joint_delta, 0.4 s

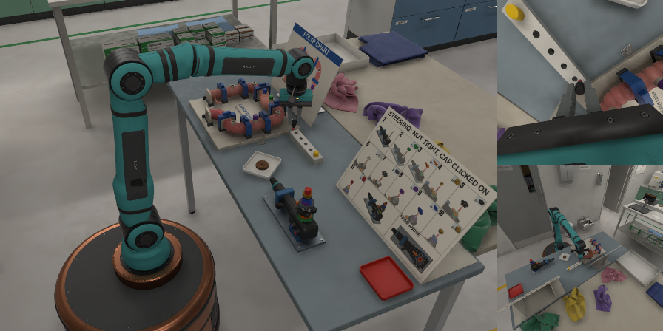R joints 19 0 103 0 77 -65, 624 -192 929, 0 0 -100, -72 69 0, 17. Base. Camera -420 -1108 1848, 52 58 -63, 74 -67 0

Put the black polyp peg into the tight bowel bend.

R456420521500559663483 B500500500
